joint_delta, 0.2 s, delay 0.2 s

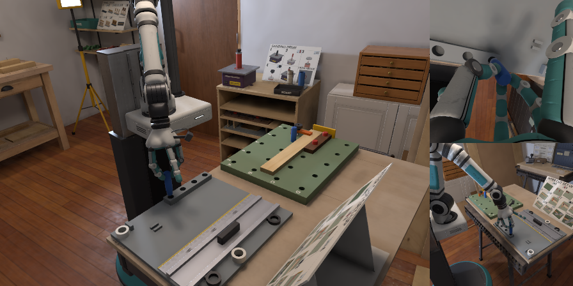R joints 33 0 138 0 23 91, 416 -228 978, 27 -18 -95, -55 -84 0, 17, tips 0 -15 146, 100 -33 140, 10 15 147, -9 13 146, -97 -32 142. Torso joints 670. Base. Camera 1155 -700 1523, -65 60 -46, 70 72 -5

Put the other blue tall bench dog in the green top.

R492491497498510508485t500528480i500500501m485477482r515479483l498499498
